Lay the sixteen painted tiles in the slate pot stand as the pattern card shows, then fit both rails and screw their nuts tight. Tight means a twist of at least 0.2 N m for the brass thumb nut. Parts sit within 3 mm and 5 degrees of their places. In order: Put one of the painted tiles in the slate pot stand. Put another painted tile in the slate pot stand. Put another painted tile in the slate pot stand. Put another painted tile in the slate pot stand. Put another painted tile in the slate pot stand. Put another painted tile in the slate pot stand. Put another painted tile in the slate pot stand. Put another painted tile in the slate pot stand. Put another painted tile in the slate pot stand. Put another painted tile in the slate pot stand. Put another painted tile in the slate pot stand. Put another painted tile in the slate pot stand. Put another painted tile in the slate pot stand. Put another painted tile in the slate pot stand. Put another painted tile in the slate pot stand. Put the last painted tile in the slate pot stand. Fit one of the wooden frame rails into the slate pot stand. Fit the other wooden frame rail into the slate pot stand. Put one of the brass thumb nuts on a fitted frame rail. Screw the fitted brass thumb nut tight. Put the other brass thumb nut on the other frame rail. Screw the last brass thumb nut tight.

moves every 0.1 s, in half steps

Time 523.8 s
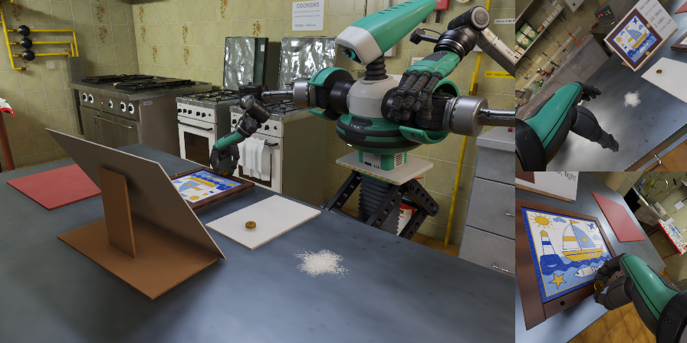C520 R474608542497600501400497496023t511527624i524565625m505567625r490543556l478542551e495561626 L580544443487599492582515555096t515512623i521394624m504394625r487393622l472396602e674552462

R502500502500414500500t502492500i500506500m501506500r500500503
R502500502500404498500t504494500i499505500m501503500r500499504l501498505
R500498502498400498500t504498500m501501500r500498507l501499504
R500500502498400500500t502501500i500502500l501498504e530492558
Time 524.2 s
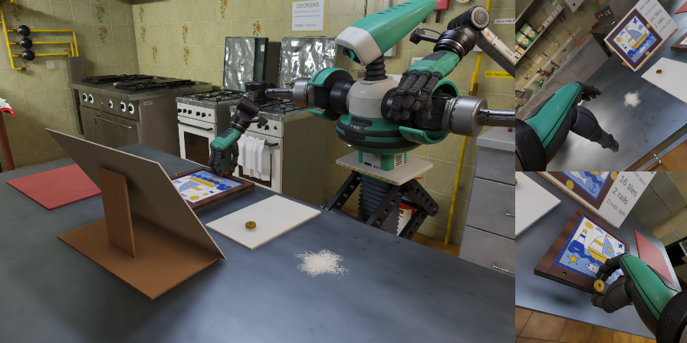C520 R474609542499600501426500433035t514521624i524570625m506571625r490541562l479540555e500560643 L580544444487599492582515555096t515512623i521394624m504394625r487393622l472396602e674552462

R500500502498404500500r500499504l500500504
R500498502498408500500r500500502l500500504
R498500502498414498500r500500502l500500502
R496498500498422498500l501500501
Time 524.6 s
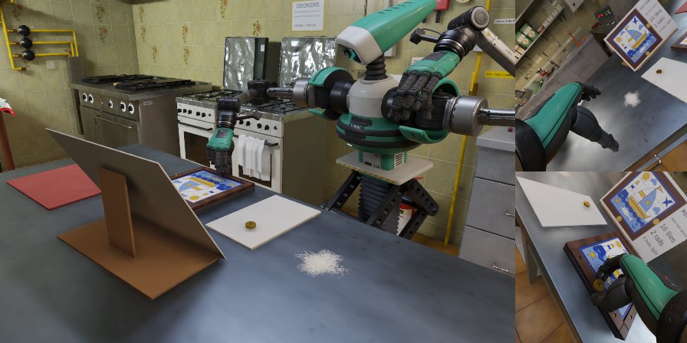C520 R474609543500600500483500401034t515522624i524572625m506571625r490540565l478539559e503559647 L580544444487599492582515555096t515512623i521394624m504394625r487393622l472396602e674551462

R498498498496448498500
hold
R502498500498496500500
hold
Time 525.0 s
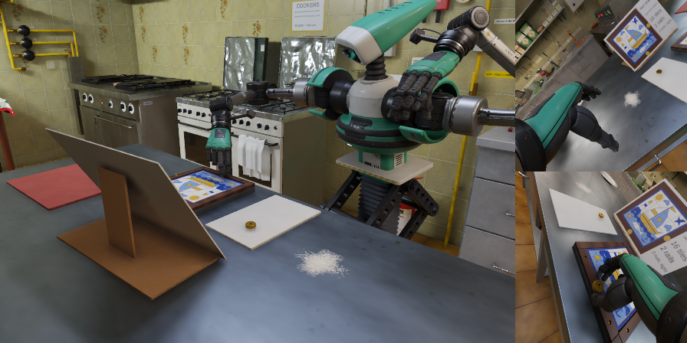C520 R474608542501600498500498400034t515522624i524572625m506571625r490540566l479539559e502560645 L580544443487599492582515555096t515512623i521394624m504394625r487393622l472396602e674551462

hold
hold
R500502500t500504500i500497500m500495500
R500502502t500509500i500491500m500490500
R500502502500504500500t500511500i500489500m500489500
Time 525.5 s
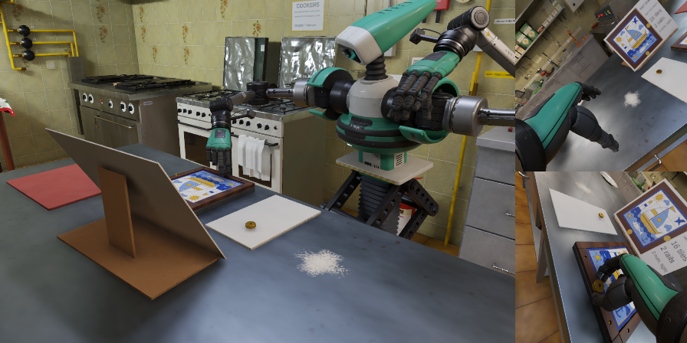C520 R474609542501600498500498400027t515526624i524568625m506567625r490540566l479539559e502560645 L580544443487599492582515555096t515512623i521394624m504394625r487393622l472396602e674551462

R502500500500510500500i499491500m500495500
R502500500500526500500t500498500i499498500m500500499
R502500500500544500500t502514495i498495498m500492496r500500499l500500499
R502500502502564500500t505528489i498488496m499484493r500500497l500500497
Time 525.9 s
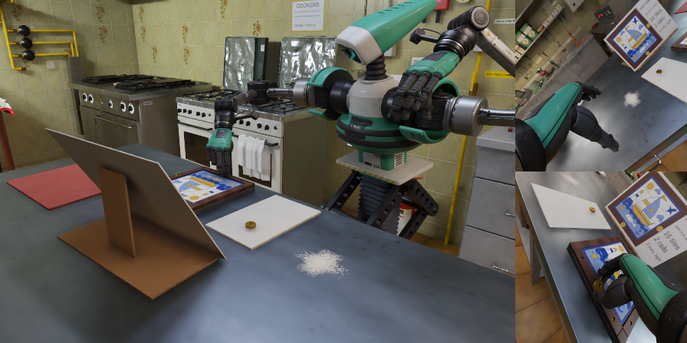C520 R474609542500600498481498402020t514529624i524562625m506564625r490540566l479539559e503560647 L580544443487599492582515555096t515512623i521394624m504394625r487393622l472396602e674551462

R502500502502580500500t505530488i498488495m499483493
R502500500500590500500t505530488i498486495m499482492r500500497e493492489
R502500498500594500500t505532486i497484494m499481491r500500497l501501498
R500498498500586500500t505535483i497482493m499479490l501501498
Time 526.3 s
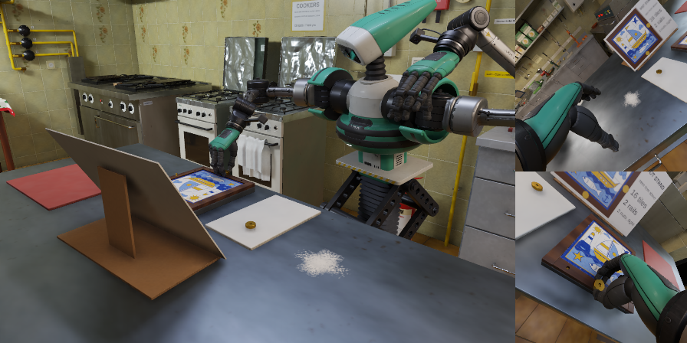C520 R474609542499600499426499433017t515531624i524562625m506563625r490540562l479539556e502559645 L580544443488599492582515555096t515512623i521394624m504394625r487393622l472396602e674552462

R500498500500572502500r500500497l501501498
R500498502502546502500i497484493l500500498
Rt509534484i497486494r500501497l500500498
Rt511531486i497487495m496479489l500500498
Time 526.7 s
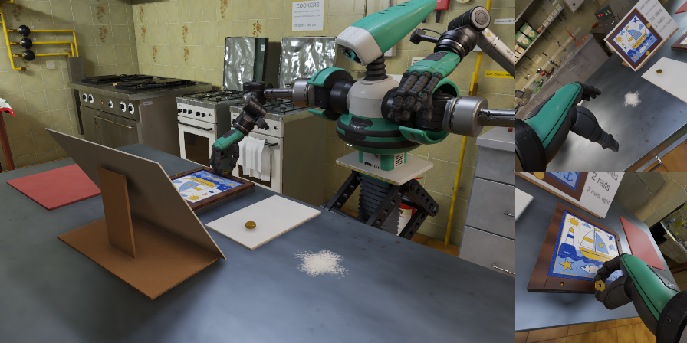C520 R474609542497600500407497462016t510531623i524561624m509565626r490540559l479540553e498560638 L580544443488599492582515555096t515512623i521394624m504394625r487393622l472396602e674552462

Rt511529488i497489496m496480490r500501498l500501498
R498500504500504498500t511527489i498490496m497482491
R498500504500522498500t512527489m498480490r499501499
R498500504500542498500l500501499
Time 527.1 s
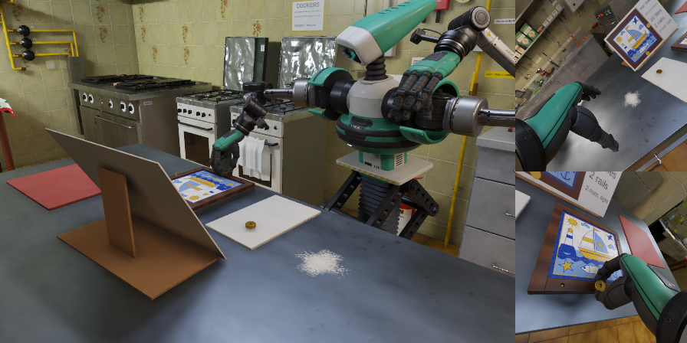C520 R474609542497600499407497464017t510531623i524561624m508566626r490541557l479541552e498560637 L580544443487599492582515555096t515512623i521394624m504394625r487393622l472396602e674552462

R498500504502550498500e483496453
R498500506502552498500t507530487i498491497m498476488r500501499
R499500510502560498500t500528486i498491496m498472485
R503500512502562498500t495514492i498493497m498479490
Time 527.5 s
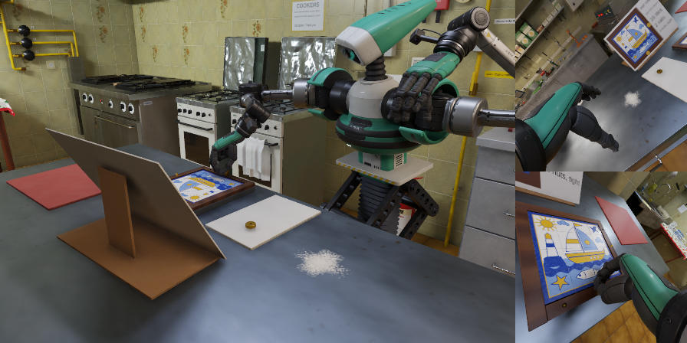C520 R473608541497600499400497506000t525550617i523556623m508561625r490542556l478542551e495560626 L580544443488599492582515555096t515512623i521394624m504394625r487393622l472396602e674552462

R507500509502542498500t494513494i498489496m497482492
Rt494511495m498484493r500501500
R512498507502504498500t494509497i499490497m498485494
Rt493505498i499490497m498486494
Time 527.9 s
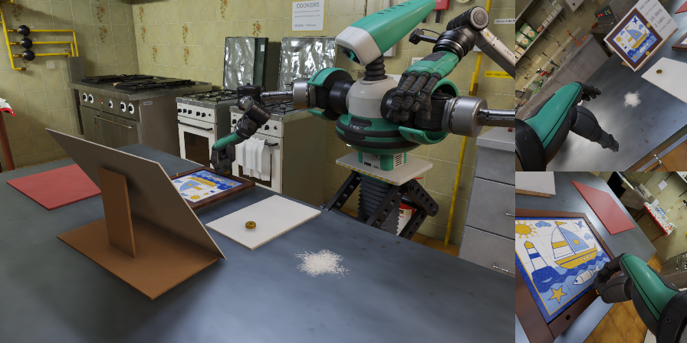C520 R473608541496600500403496525000t525551617i522557624m507560625r490543556l478542551e494561621 L580544443488599492582515555096t515512623i521394624m504394625r487393622l472396602e674552462

R510500505t492500501i500492498m499488496
Rt493497502i500494498m499490496
Rt492492503i500498499m499495497r500499501l500499501
Rt490481505i500507500m499505499r500498505l501498505
Rt490473506i501514501m500512500r500499506
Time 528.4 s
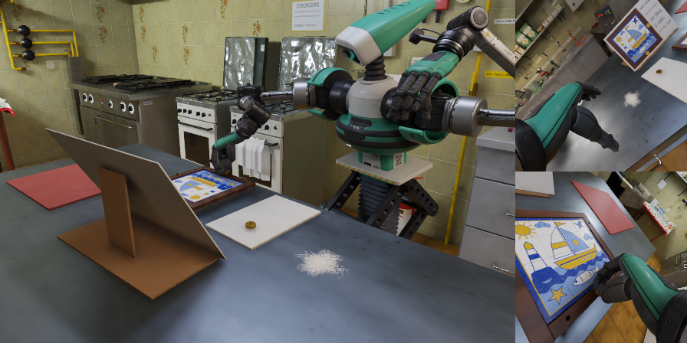C520 R473608541496600500403496525000t525549618i523559625m506561625r490542558l478541552e494561621 L580544443488599492582515555096t515512623i521394624m504394625r487393622l472396602e674552462

R510502505502498498500t489470506i501513501m500513500r500499504l501498507
Rt488467505i500509500r500500502
Rt487471503r500500502
Rt496491501m500501500r500500502
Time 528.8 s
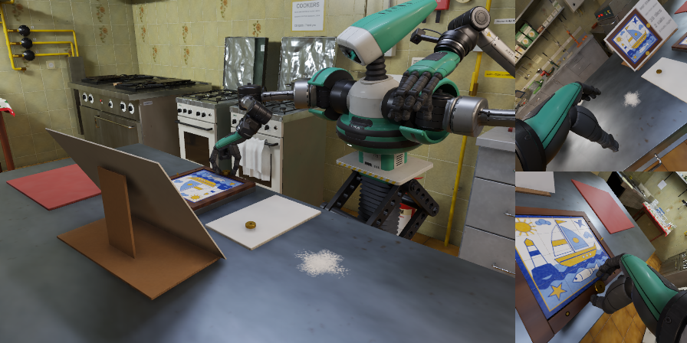C520 R474608542497600501403496525042t514516624i524573625m507573625r490541563l479539559e494561621 L581544444487599492582515555096t515512623i521394624m504394625r487393622l472396602e674552462

Rt500501500r500500502
R500500500t503508500m500499500r500500502
hold
Rt502504500r500499501
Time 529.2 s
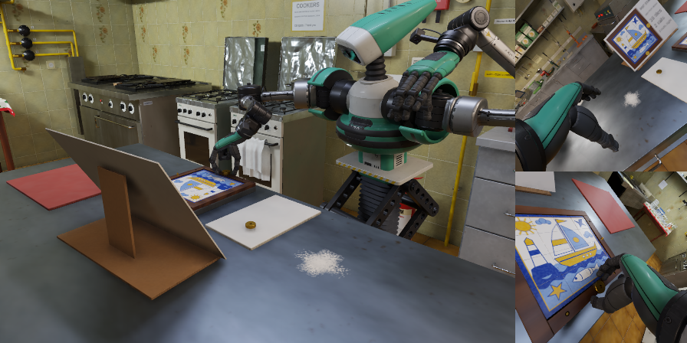C520 R474608542497600501403497524040t514518624i524573625m506573625r490541565l479539559e494561621 L580544443487599492582515555096t515512623i521394624m504394625r487393622l472396602e674552462

Rt502506499i500498500m500498499
Rt502512498i500495499m500495498r500499498l500501498
R502498502t502517497i499492499m500493498r500500497l501500497
R502496506t502501501i500502501m500502501r500500501l500500501
Rt503497501l500500502
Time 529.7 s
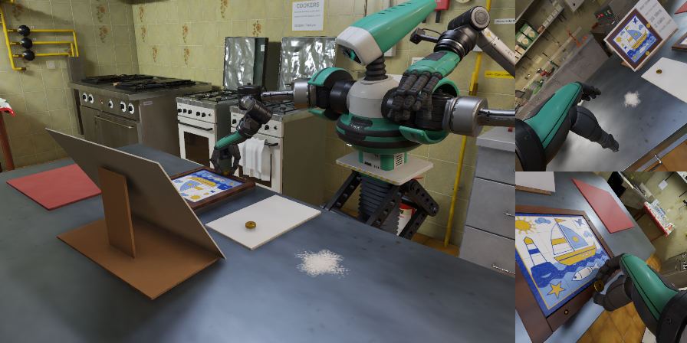C520 R475608543497600501403497524025t514528623i523568625m506568624r490540563l479539557e494561622 L580544443487599492582515555096t515512623i521394624m504394625r487393622l472396602e674552462

Rt501492502r500500502l500500502
Rt500496500r500500501
hold
R502500500t500501500i500499500m500499500
R502500500500498498500
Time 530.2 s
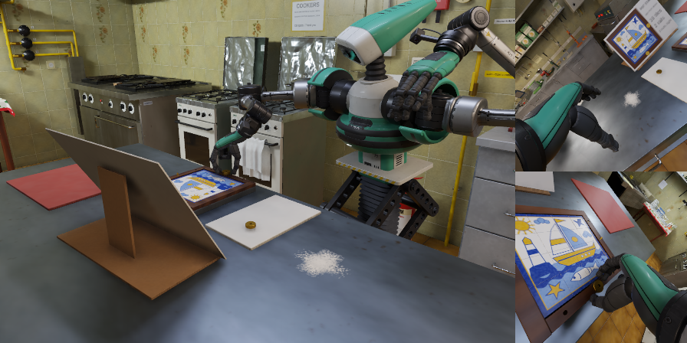C520 R475608543497600501403497524037t515520624i524573626m507572625r490540566l479539559e494561622 L580544443487599492582515555096t515512623i521394624m504394625r487393622l472396602e674552462

R500500500500496498500
R500498500500488500500
R500498500500476500500
R500500502500454500500e511490547
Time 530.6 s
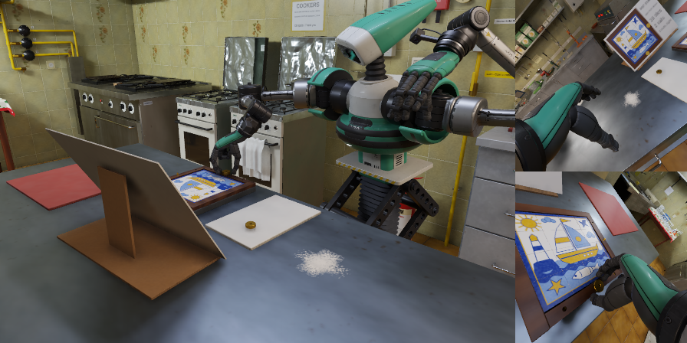C520 R475608543498600501401498515035t515522625i524572626m506571625r490540566l479539559e494561624 L580544443487599492582515555096t515512623i521394624m504394625r487393622l472396602e674552462

R502500502498432500500
R502498502498418500500
R500500504498412500500
R500500502498408500500
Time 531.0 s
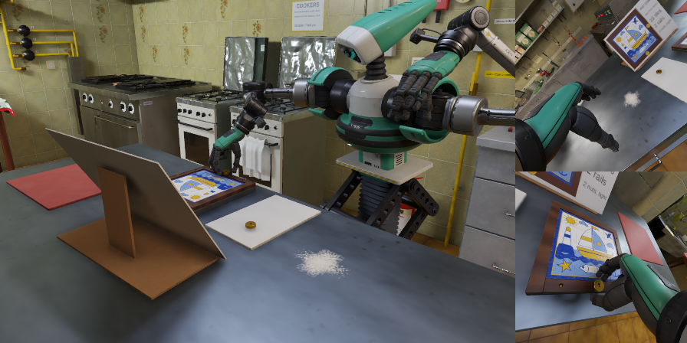C520 R475608543499600500409499459035t515522625i524572626m506571625r490540566l479539559e499559640 L580544444487599492582515555096t515512623i521394624m504394625r487393622l472396602e674551462

R500498502498408500500
R498496502498414500500e523490544
R498498502496422500500
R496498500496450500500
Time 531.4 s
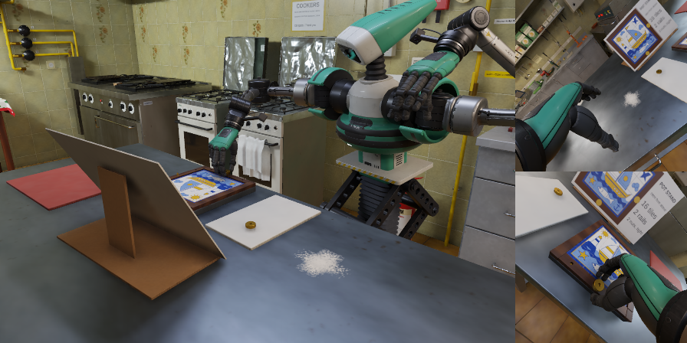C520 R475609543500600500451499413035t515522625i524572626m506571625r490540566l479539559e504558649 L580544444487599492582515555096t515512623i521394624m504394625r487393622l472396602e674552462

R498498500498480500500
R500498500
hold
hold
hold
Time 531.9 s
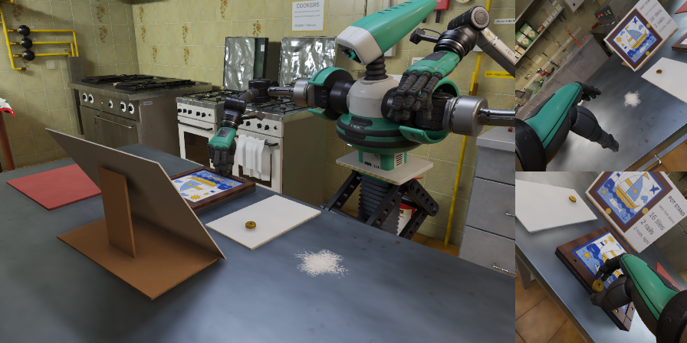C520 R475608543500600499459499409035t515522625i524572626m506571625r490540566l479539559e504558649 L580544443487599492582515555096t515512623i521394624m504394625r487393622l472396602e674551462

R500502500t500506500i500494500m500495500
R500504500500502500500t500512500i500488500m500489500
R500502500500506502500t500505499i500496499m500498499
R502500500500510502500t501518495i499490497m499492497r500500498l500501498
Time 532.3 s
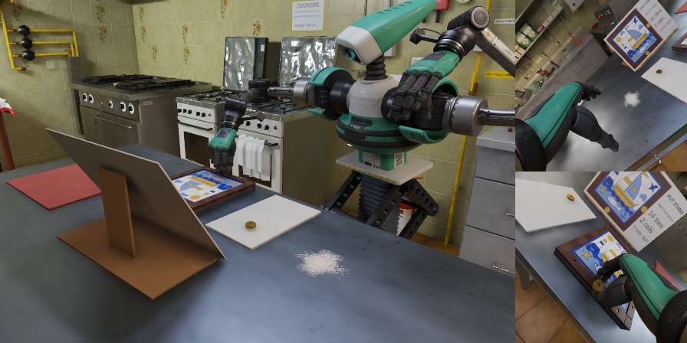C520 R475609543499600499457498410022t515529625i524565626m506566625r490540566l479539559e504559649 L580544443487599492582515555096t515512623i521394624m504394625r487393622l472396602e674551462

R502500500500526500500t503531487i498485494m499487494r500500497l501500497
R502498500500544500500t505538482i497480493m499481492
R502498498500560500500r500500497l501500497
R500498498500570500500r500500497
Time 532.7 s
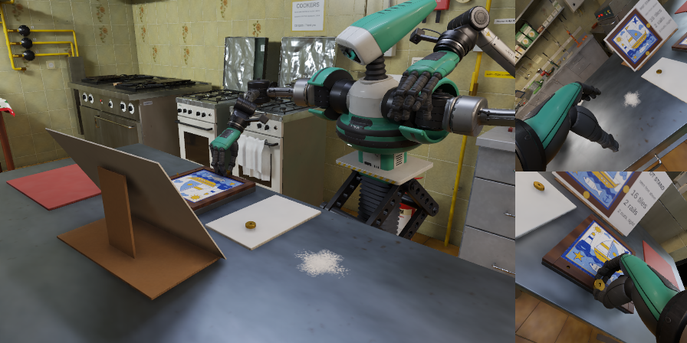C520 R475609543499600499428498431016t514532624i524563625m506564624r490540562l479539556e503559647 L580544444488599492582515555096t515512623i521394624m504394625r487393622l472396602e674551462

R500498498500572500500i497481492l500500498e477498458
R498498498500566500500r500500497l500500498
R498498500500540500500l500500498
hold
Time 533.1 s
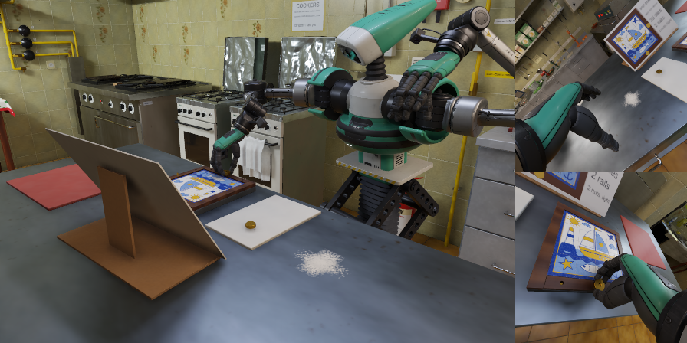C520 R475609543498600499407498462016t513532624i525562625m506564624r491540559l479539553e499559640 L580544443487599492582515555096t515512623i521394624m504394625r487393622l472396602e674552462

Rt507535483i496483493r500501498l500501498
hold
R498498500500504500500t508534484i497483494m499484493
R498498500500524500500r499501499l500501499
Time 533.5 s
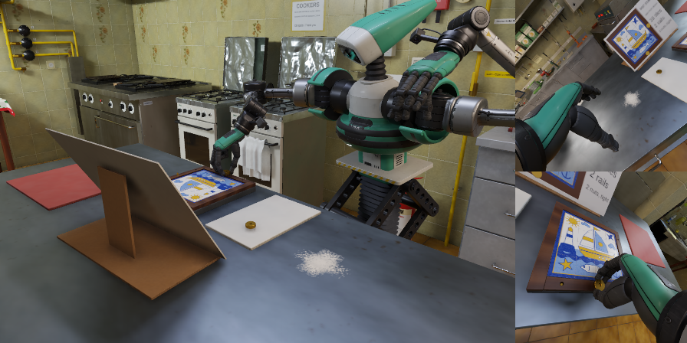C520 R475609543498600499407498463016t514532624i524563625m505563624r491541557l479540552e499559639 L580544443487599492582515555096t515512623i521394624m504394625r487393622l472396602e674552462

R498498500502542500500
R498498498502550500500
R498498498500552500500t506533485m501485493r500501499l500501500
R498498500500556500500t507532485i496484494e484498445
